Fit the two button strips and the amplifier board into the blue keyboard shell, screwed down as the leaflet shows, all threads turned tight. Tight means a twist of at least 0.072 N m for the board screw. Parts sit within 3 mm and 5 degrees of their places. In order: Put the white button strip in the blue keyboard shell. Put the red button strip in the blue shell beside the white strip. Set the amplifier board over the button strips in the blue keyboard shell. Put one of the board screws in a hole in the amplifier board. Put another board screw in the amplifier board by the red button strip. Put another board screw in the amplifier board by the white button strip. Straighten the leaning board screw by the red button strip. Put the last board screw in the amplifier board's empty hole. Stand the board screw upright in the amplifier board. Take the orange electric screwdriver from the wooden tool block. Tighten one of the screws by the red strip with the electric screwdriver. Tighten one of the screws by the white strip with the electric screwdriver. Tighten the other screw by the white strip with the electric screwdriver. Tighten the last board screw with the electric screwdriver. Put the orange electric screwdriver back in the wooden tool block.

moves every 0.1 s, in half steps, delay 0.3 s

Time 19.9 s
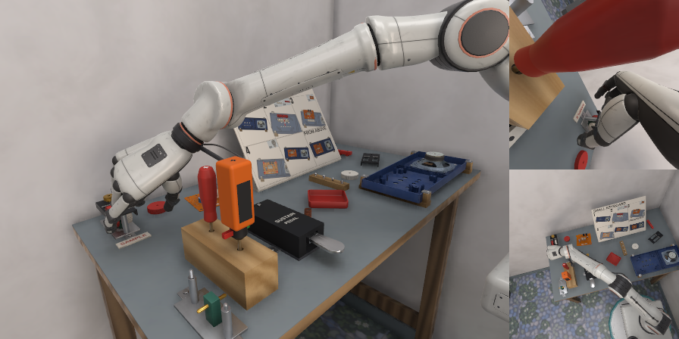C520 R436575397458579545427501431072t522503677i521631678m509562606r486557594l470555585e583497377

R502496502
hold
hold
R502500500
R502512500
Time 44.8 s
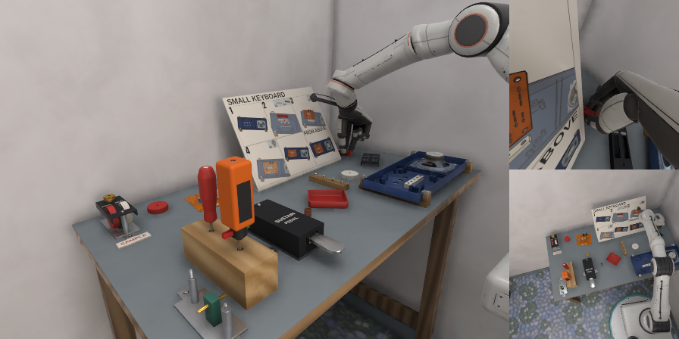C520 R586585541495600503563500578011t521551676i533583678m509583678r486557589l470557580e620492424

hold
Rt502515495r499501496l500501497
hold
R502486498r499501497l500501497
R503462495
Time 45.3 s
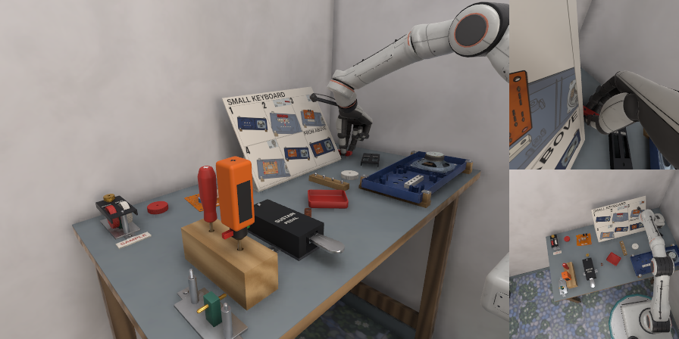C520 R586585541495600504563500578011t521550676i534582678m509583678r486558584l470558576e620492424

R514440484502498500500i498492497r500502498
R535434462502494500500
R552446440500492500500
R562462426498488500500
R563476420498482500500
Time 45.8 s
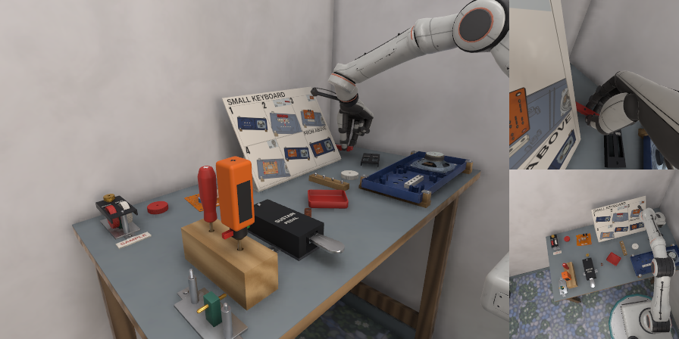C520 R589575537496600504561499579011t521550676i534582678m509583678r486560580l469559572e624485418

R554480417498476500500
R541482419498470498500
R522486428498466498500
R511490436498464500500
R508492442498464500500
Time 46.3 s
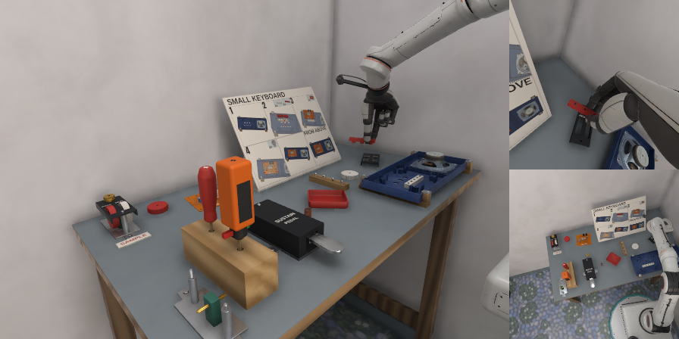C520 R603569518494600504547499588011t521550676i534582678m509583678r486560580l469559572e639467396

R508492442500464500500
R506496443498464500500
R504498445498466500500
R505500449498466500500
R505502453498466500500
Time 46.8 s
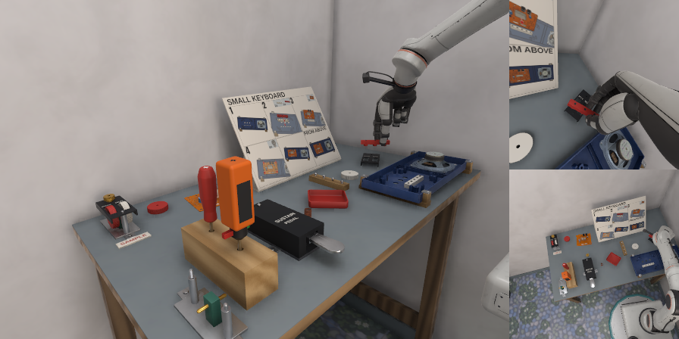C520 R606567501495600502515498599011t521550676i534582678m509583678r486560580l469559572e648462379

R506504457498470502500
R504506461498474502500
R503506465498474500500
R503508467498474500500
R504510469498476502500
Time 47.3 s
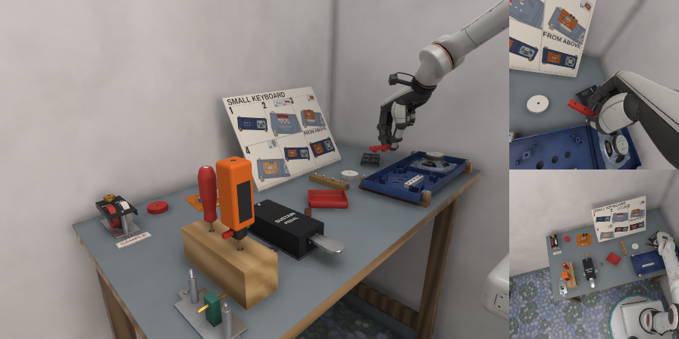C520 R607568488495600501484499599011t521550676i534582678m509583678r486560580l469559572e652460368

R504508469498478502500
R503510467498476500500
R501510467498476500500
R503512465498474500500
R505510463498472500500
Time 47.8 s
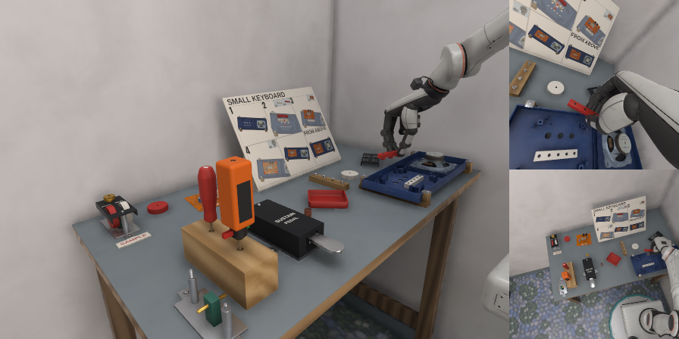C520 R608570479495600499461499592011t521550676i534582678m509583678r486560580l469559572e654460363

R504512461498472500500
R503514467498474502500
R502516475498480502500
R502516486500488500500
R501516494
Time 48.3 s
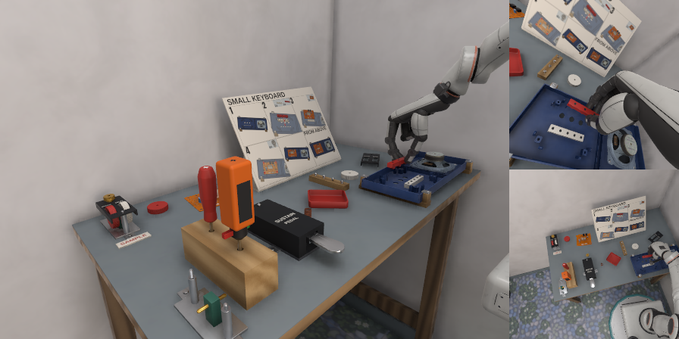C520 R609574469496600498439499580011t521550676i534582678m509583678r486560580l469559572e655460360

R500516498498500500500
R502514500
R502510500
hold
hold
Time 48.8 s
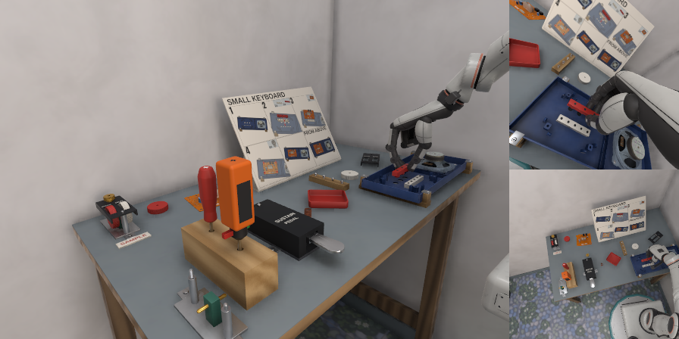C520 R609578466496600497434499575011t521550676i534582678m509583678r486560580l469559572e654460362

hold
R500504498502502502500
R500512498504502501500
R500516498504502501500
R502514498
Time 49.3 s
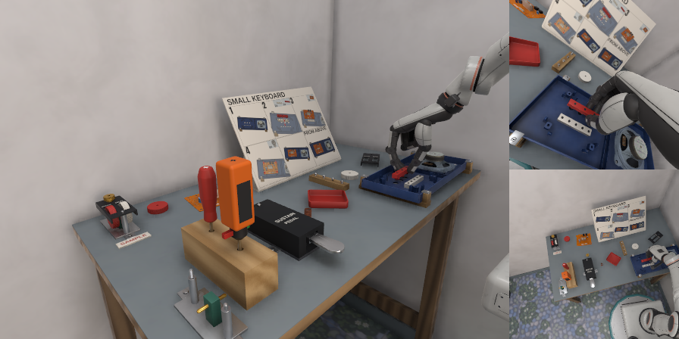C520 R609580466495600498434499575011t521550676i534582678m509583678r486560580l469559572e654460362

R502510500
R500508500
hold
R502504500
hold
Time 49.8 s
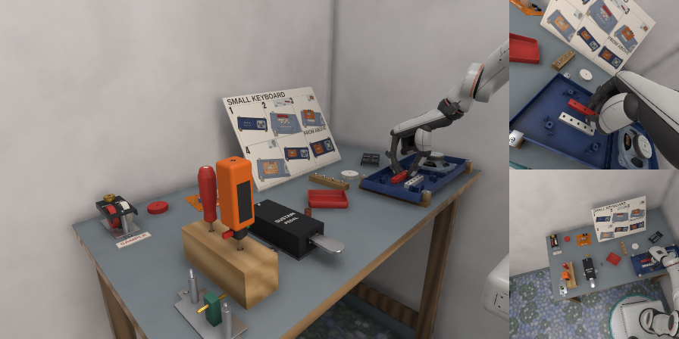C520 R609583466495600500435497576011t522550676i534582678m509582678r486560580l469559572e654460363

hold
Rt501511497i499494498m500495498
Rt500504499i500498499m500498499
Rt500499500i500501500m500501500
Rt500499500i500502500m500502500
Rt500499500i500502500m500503500
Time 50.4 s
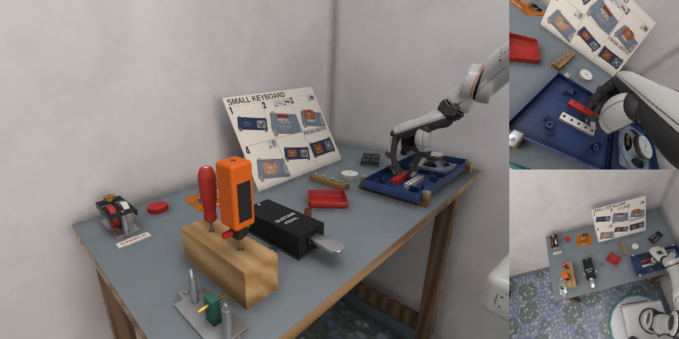C520 R609583466495600500435496576012t522549677i534582678m509582678r486560580l469559572e654460363

Rt500498500i500502500m500503500
Rm500503501
Rt500498500m500504501
Rt500498500
Rt500497500m499504501
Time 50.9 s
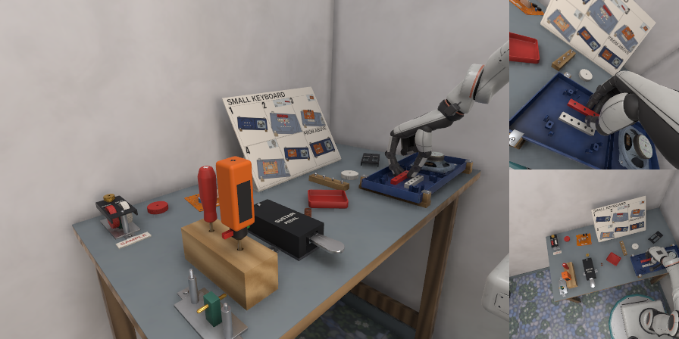C520 R609583466495600500435497576015t522548676i534585678m509583677r486560580l469559572e654460363

Rm499505502
hold
Rm500506502r501500500l499500500
Rt500497501
Rm500506502
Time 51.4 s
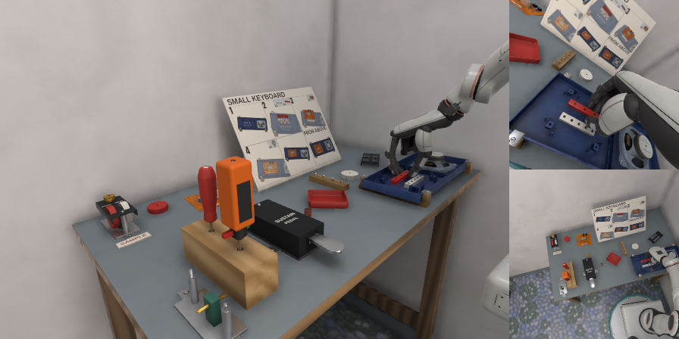C520 R609583466495600500435497576016t521547676i534585678m508584677r486560580l469559572e654460363

Rt500494501i500503500m500509502r499500500l501500500
R500498502t500493501
R500494502i500502500m500510503
R500492502
R501490504t500500499
R501486504t500503500
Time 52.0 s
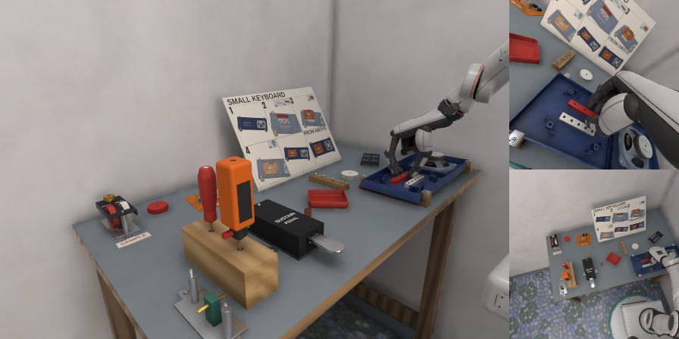C520 R609583466495600500435497576023t521543677i534588678m509587677r486560580l469559572e654460363

R500480502
R496464499t500503500m500499499
R484450498i500501500m500497499r500499502l501499502
R453452495t500501500m500495499r500496504l500500504
R422466491500502500500m500496499r500498508l500499505
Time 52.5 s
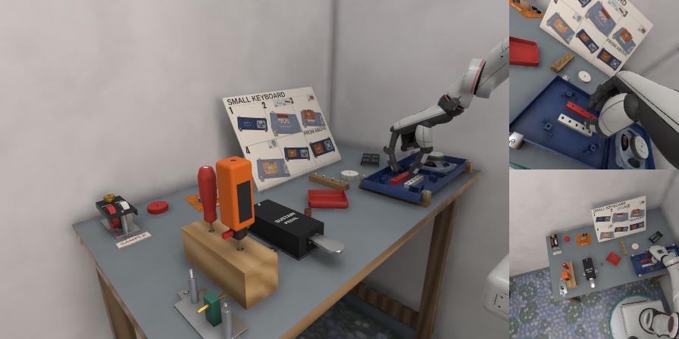C520 R609579466495600500435497576026t522543677i534588678m509594680r486560580l469559572e655460359

R405476490r500499506l502496506
R405480490500502500500r500500504l501497507
R407484489500502500500r500500503
R407484489500502500500r500500503l500500503
R405484490r500500503l501500502
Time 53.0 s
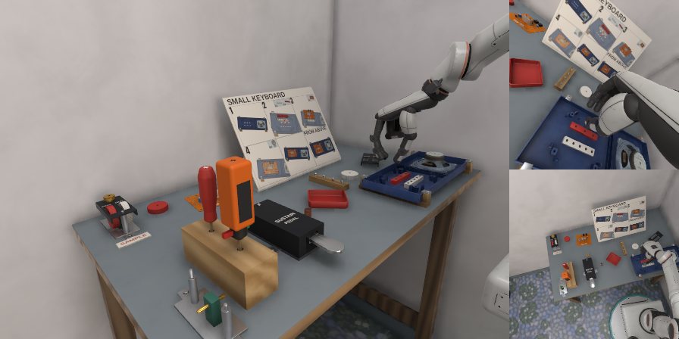C520 R591569465496600500436498577023t522545677i534589678m509589678r486557587l470556579e656460359

R401484488500502502500r500500503l501500502
R399484489500504502500r500500503
R395486489
R395488487502502502500
R395490487500502502500
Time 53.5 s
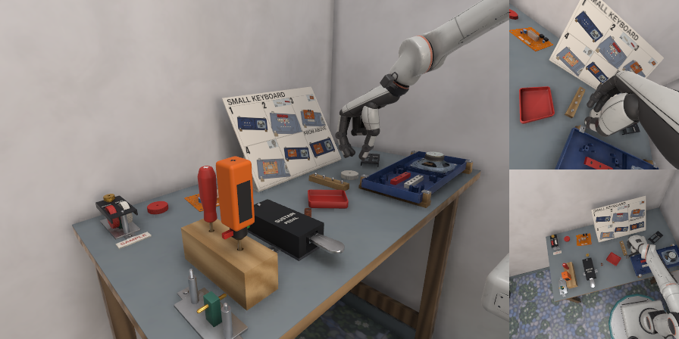C520 R565564462497600499437499578023t522545677i534589678m509589678r486557592l470556584e651460368

R395490487500502502500
R395492489500502502500
R395494489500502502500
R397496489500504500500
R397498487
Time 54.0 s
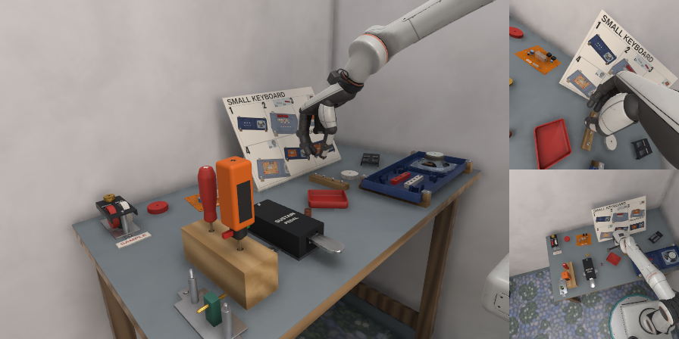C520 R536562458498600500439499579023t522545677i534589678m509589678r486557594l470556585e636463377

R395500487502502502500
R395502489502502502500
R397502489
R397502489500502502500
R397502489
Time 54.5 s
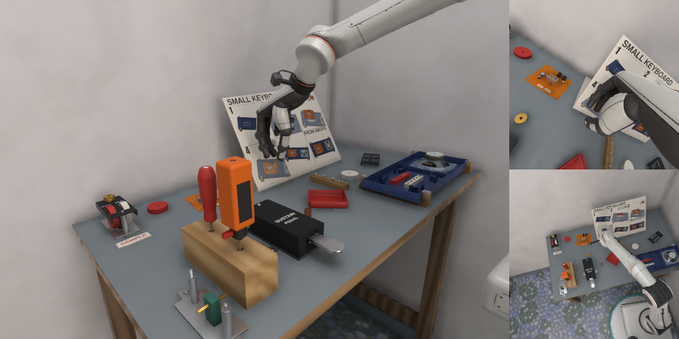C520 R507561455499600500441500581023t522545677i534589678m509589678r486557594l470556585e616471384

R397504489500502502500
R402508490502502502500
R418530492502502502500
R438550493
R467552499
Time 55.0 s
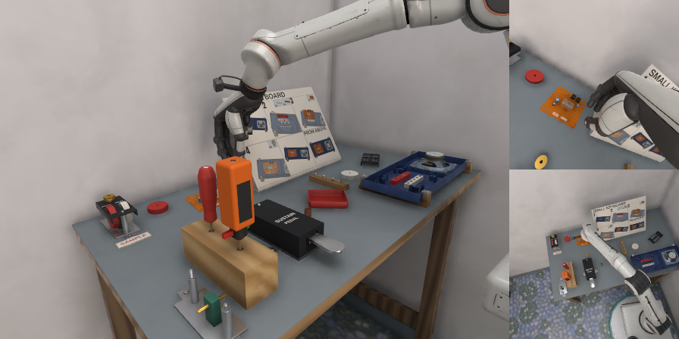C520 R478563452500600499443501582023t522545677i534589678m509589678r486557594l470556585e593489389

R492538499
R502518502
hold
hold
hold
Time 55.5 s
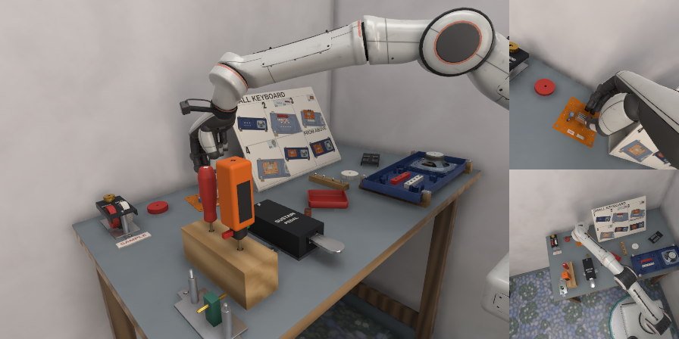C520 R466574451500600500444500583023t522545677i534589678m509589678r486557594l470556585e585499390

hold
R504496499
R506496501
hold
hold
hold
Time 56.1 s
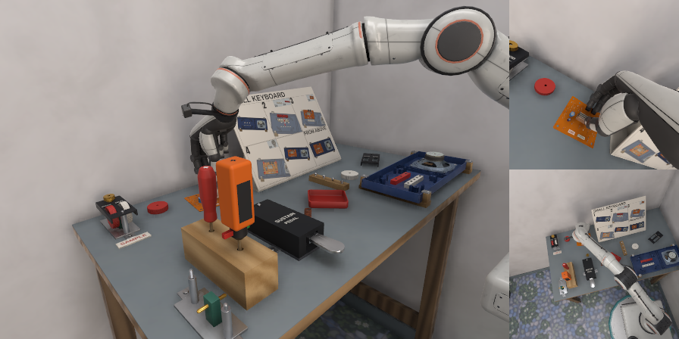C520 R466574451499600500444499583023t522545677i534589678m509589678r486557594l470556585e586498390

R502504500t500494500i500505500m500505500
R502512500t500492500i500507500m500507500
R504516499500502500500
R504516499t500497500
R502522500
R502530500
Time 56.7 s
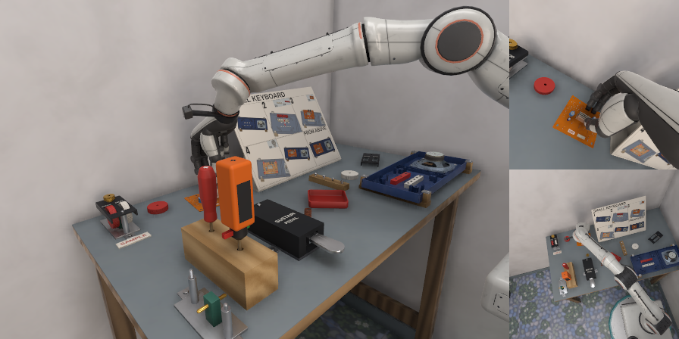C520 R466576451500600500444499583034t521539677i534594678m509594678r486557594l470556585e585498390

R502530500
R504522499
R504510499
hold
hold
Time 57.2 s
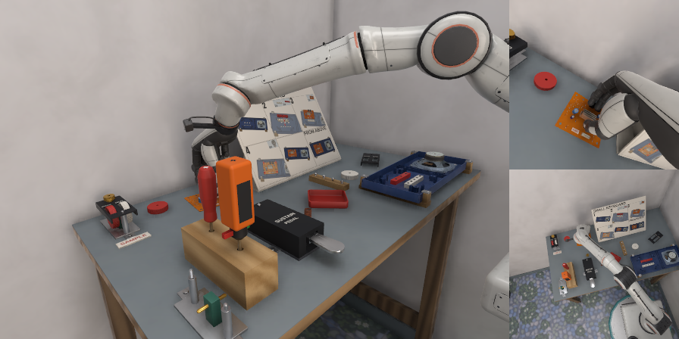C520 R466583451500600500445500583037t521537677i534596678m509596678r486557594l470556585e584500391

hold
Rt500504500i500497500m500498501
Rt500506500i500494500m500496500
Rt500506500m500495500
Rt500505500i500494500m500495500
Rt500505500i500494500m500495500
Rt500505500i500494500m500495500
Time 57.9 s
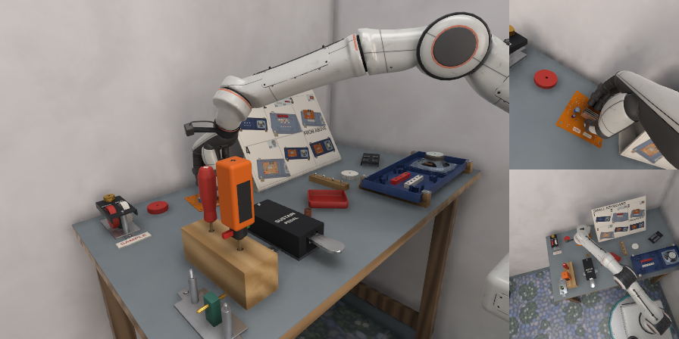C520 R466584451499600500445499583029t521541677i534592678m509592678r486557594l470556585e584500390

Rt500505500i500494500m500495500
R502498500t500499500i500494500m500495500
Ri500494500m500495500
Ri499499500m500495500
Ri499501499m500495499
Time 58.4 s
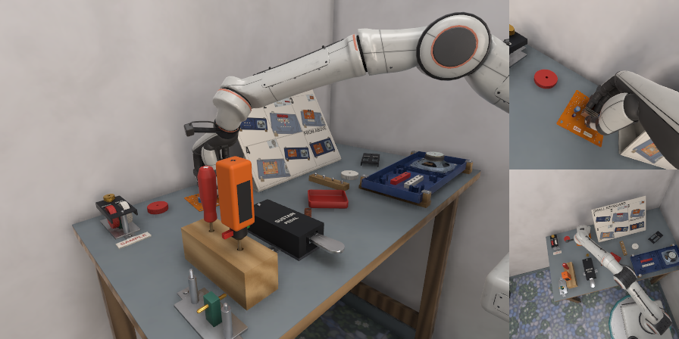C520 R466584451499600500445499583015t522548677i534583679m509584678r486557594l470556585e584500391

Rt500507499i499495499m500498499
Rt501517495i499490497m500495497r500501497l500500497
Rt502525492i498487496m500491495r500500496l501500496
Rt502527491i497487495m499489495r500500496
Ri497486495m499489495r499500496l501501496
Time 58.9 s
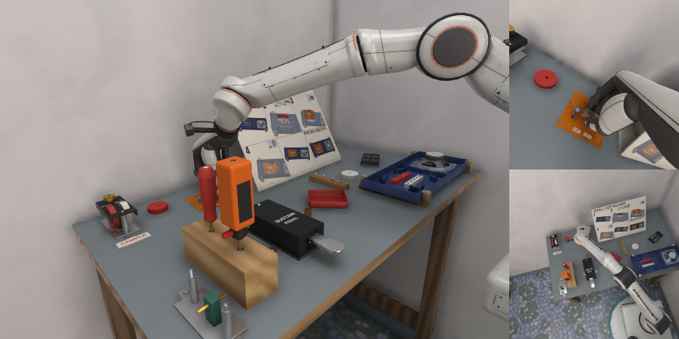C520 R466585451499600500445499583012t522546677i533579678m509580678r486557593l470556585e584500391

Rr499500496
Rt503526491r500501496l501501497
Rr500501496l500501497
hold
Rr500501496l500501497
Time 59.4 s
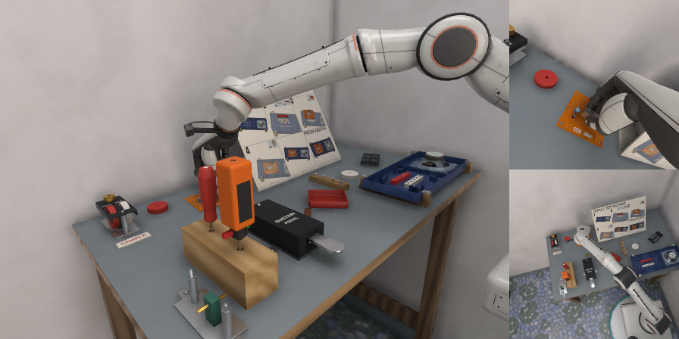C520 R466585451499600500445499583010t521547677i534578678m509579678r486557587l470557579e584500390

R504492497
R504470497r500501497l500501497
R509446491
R528434470r499502498l500501498
R551440446
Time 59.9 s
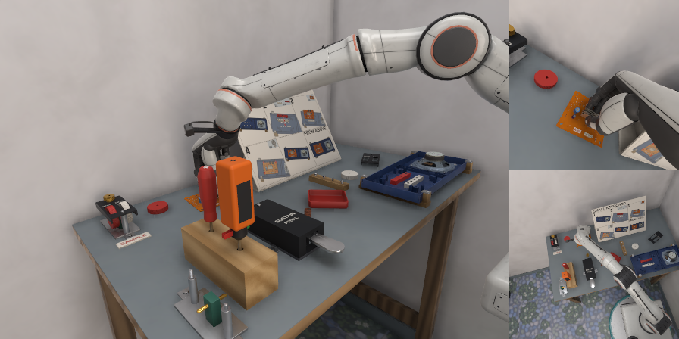C520 R466584451499600500445499583010t521547677i534578678m509579678r486559582l470558574e585499390

R567452433500498500500
R579468432
R593478446498498498500
R605480468
R610482494497498496500
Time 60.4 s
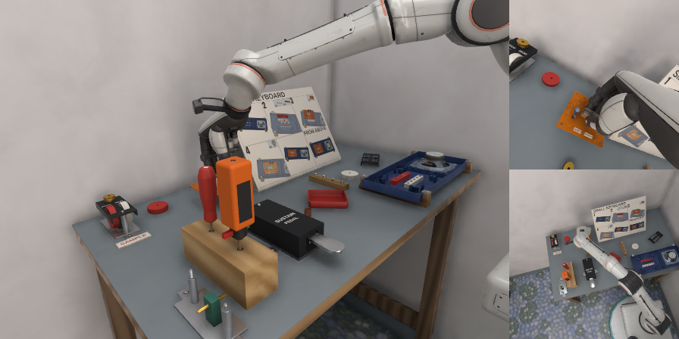C520 R478570439498600501444498583010t521547677i534578678m509579678r486560579l469559572e599481382

R613484512499496496500
R615486523
R613486526498498498500
R611488526498498498500t504526491i497486494r500501500
R611488526500498498500
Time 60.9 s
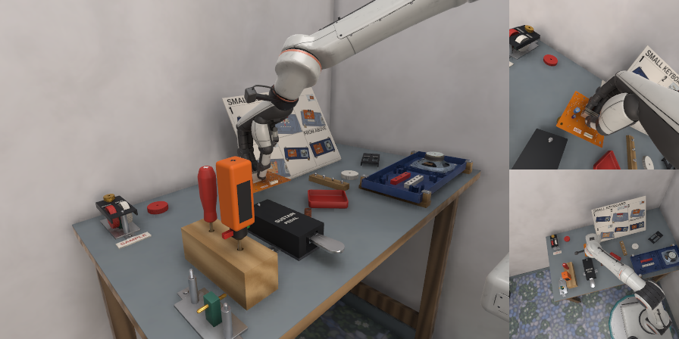C520 R506565435498600501442498581010t521547677i534578678m509579678r486560579l469559572e623466376

R611492526499498496500
R613494526499496496500
R611496526
R611498526500498498500
R609502524500498498500
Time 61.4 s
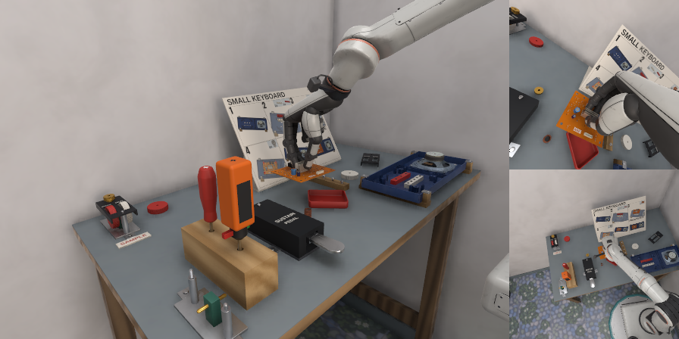C520 R535563442499600500440499580010t521547677i534578678m509579678r486561580l469559572e645461370

R611504524500498498500
R607506525500498498500
R607508525500496498500
R601510524
R594510522500498498500
